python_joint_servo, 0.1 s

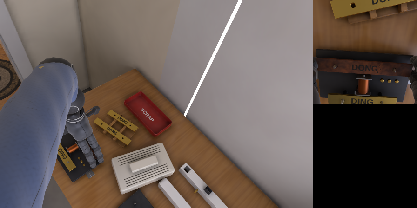R joints 117 29 -122 125 -62 9 -113, 609 -101 29, 0 0 -100, 42 -91 0, 152, tips 0 -97 174, 15 96 175, -15 96 175. Torso joints 459. Base. Camera 655 -484 784, 29 52 -80, 94 -29 15
arm.servo_j([2.042, 0.504, -2.124, 2.182, -1.087, 0.157, -1.974])
arm.gripper.move(0.152)
arm.move_thumb(0.000, -0.097, 0.174)
arm.move_index(0.015, 0.096, 0.175)
arm.move_middle(-0.015, 0.096, 0.175)
torso.move(0.459)
base.move(0.000, 0.000, 0.000)

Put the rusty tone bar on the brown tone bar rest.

arm.move_thumb(0.000, -0.084, 0.179)
arm.move_index(0.015, 0.086, 0.179)
arm.move_middle(-0.015, 0.086, 0.179)
